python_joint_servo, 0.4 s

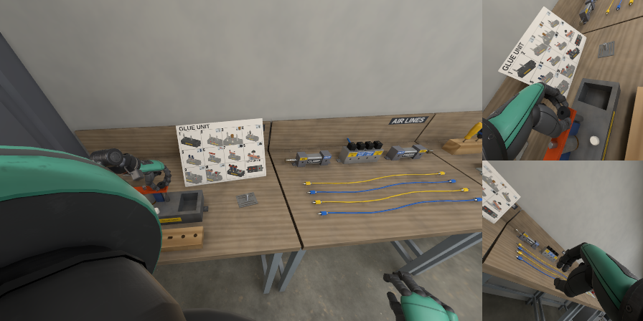R joints 20 74 -79 131 -66 -54 109, 365 -168 184, 70 11 -71, 65 31 69, 19, tips 15 30 124, 24 64 125, 6 64 125, -10 40 66, -22 39 59. L joints -39 37 49 106 67 -64 -27, 276 561 163, -2 1 -100, -100 -1 2, 21, tips 15 -29 124, 24 -64 124, 5 -66 124, -9 -40 61, -21 -40 55. Torso joints 418. Base. Head 34 40. Camera 72 49 667, 63 43 -64, 56 -83 0
right.servo_j([0.344, 1.291, -1.384, 2.290, -1.145, -0.945, 1.897])
right.gripper.move(0.019)
right.move_thumb(0.015, 0.030, 0.124)
right.move_index(0.024, 0.064, 0.125)
right.move_middle(0.006, 0.064, 0.125)
right.move_ring(-0.010, 0.040, 0.066)
right.move_little(-0.022, 0.039, 0.059)
left.servo_j([-0.677, 0.640, 0.863, 1.852, 1.171, -1.114, -0.478])
left.gripper.move(0.021)
left.move_thumb(0.015, -0.029, 0.124)
left.move_index(0.024, -0.064, 0.124)
left.move_middle(0.005, -0.066, 0.124)
left.move_ring(-0.009, -0.040, 0.061)
left.move_little(-0.021, -0.040, 0.055)
torso.move(0.418)
base.move(0.000, 0.000, 0.000)
head.move(0.600, 0.691)

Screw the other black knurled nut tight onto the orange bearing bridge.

right.servo_j([0.344, 1.291, -1.383, 2.286, -1.146, -0.943, 1.901])
right.gripper.move(0.020)
right.move_little(-0.021, 0.039, 0.059)
left.servo_j([-0.526, 0.923, 0.715, 1.451, 1.648, -1.468, -1.422])
left.gripper.move(0.008)
left.move_thumb(0.015, -0.031, 0.123)
left.move_index(0.024, -0.063, 0.125)
left.move_middle(0.005, -0.065, 0.124)
left.move_ring(-0.009, -0.040, 0.060)
left.move_little(-0.021, -0.040, 0.054)
head.move(0.599, 0.691)
